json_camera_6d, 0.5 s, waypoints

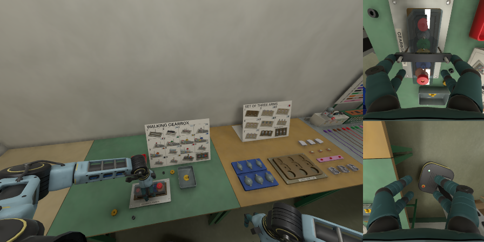R 291 446 479, 0 76 65, 13 65 -75, 41, tips 19 -29 131, 19 28 131, -19 28 131, -19 -29 131. L -169 356 663, 7 75 65, -15 -64 75, 103, tips 18 59 131, 19 -60 131, -19 -47 133, -19 47 133. Base. Camera 779, 0 -76 -66
{"right": {"position": [0.291, 0.446, 0.479], "rotation": [0.992, -0.082, 0.098, 0.128, 0.646, -0.752], "gripper": 0.041, "thumb": [0.019, -0.029, 0.131], "index": [0.019, 0.028, 0.131], "middle": [-0.019, 0.028, 0.131], "ring": [-0.019, -0.029, 0.131]}, "left": {"position": [-0.169, 0.356, 0.663], "rotation": [-0.986, 0.151, -0.069, -0.151, -0.641, 0.753], "gripper": 0.103, "thumb": [0.018, 0.059, 0.131], "index": [0.019, -0.060, 0.131], "middle": [-0.019, -0.047, 0.133], "ring": [-0.019, 0.047, 0.133]}, "base": [0.000, 0.000, 0.000]}

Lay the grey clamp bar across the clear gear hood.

{"right": {"position": [0.291, 0.445, 0.480], "rotation": [0.992, -0.076, 0.097, 0.123, 0.652, -0.748], "gripper": 0.041, "thumb": [0.019, -0.029, 0.131], "index": [0.019, 0.029, 0.131], "middle": [-0.019, 0.029, 0.131], "ring": [-0.019, -0.029, 0.131]}, "left": {"position": [-0.169, 0.360, 0.666], "rotation": [-0.986, 0.152, -0.069, -0.152, -0.641, 0.752], "gripper": 0.108, "thumb": [0.018, 0.062, 0.131], "index": [0.019, -0.064, 0.131], "middle": [-0.019, -0.051, 0.133], "ring": [-0.019, 0.051, 0.133]}, "base": [0.000, 0.000, 0.000]}
